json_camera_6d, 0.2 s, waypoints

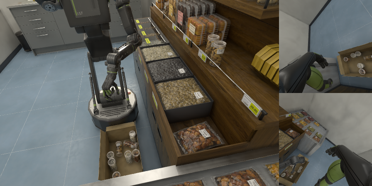R -300 -530 720, 8 75 66, 17 64 -75, 96, tips 15 -12 123, 21 106 124, 4 106 125, -13 107 122, -28 104 102. L -158 16 1009, 40 79 47, 75 -57 32, 41, tips 15 -19 124, 23 -75 125, 6 -75 125, -10 -40 66, -22 -39 60. Camera 1419, -8 -75 -66
{"right": {"position": [-0.300, -0.530, 0.720], "rotation": [0.982, -0.171, 0.078, 0.170, 0.638, -0.751], "gripper": 0.096, "thumb": [0.015, -0.012, 0.123], "index": [0.021, 0.106, 0.124], "middle": [0.004, 0.106, 0.125], "ring": [-0.013, 0.107, 0.122], "little": [-0.028, 0.104, 0.102]}, "left": {"position": [-0.158, 0.016, 1.009], "rotation": [-0.525, -0.228, 0.820, 0.753, -0.574, 0.322], "gripper": 0.041, "thumb": [0.015, -0.019, 0.124], "index": [0.023, -0.075, 0.125], "middle": [0.006, -0.075, 0.125], "ring": [-0.010, -0.040, 0.066], "little": [-0.022, -0.039, 0.060]}}

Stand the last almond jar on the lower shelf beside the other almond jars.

{"right": {"position": [-0.300, -0.530, 0.720], "rotation": [0.982, -0.171, 0.077, 0.170, 0.637, -0.752], "gripper": 0.096, "thumb": [0.015, -0.012, 0.123], "index": [0.021, 0.106, 0.124], "middle": [0.004, 0.106, 0.125], "ring": [-0.013, 0.107, 0.122], "little": [-0.028, 0.104, 0.102]}, "left": {"position": [-0.156, 0.019, 1.007], "rotation": [-0.530, -0.217, 0.820, 0.747, -0.577, 0.330], "gripper": 0.041, "thumb": [0.015, -0.018, 0.124], "index": [0.023, -0.075, 0.125], "middle": [0.006, -0.075, 0.125], "ring": [-0.010, -0.040, 0.066], "little": [-0.021, -0.039, 0.059]}}
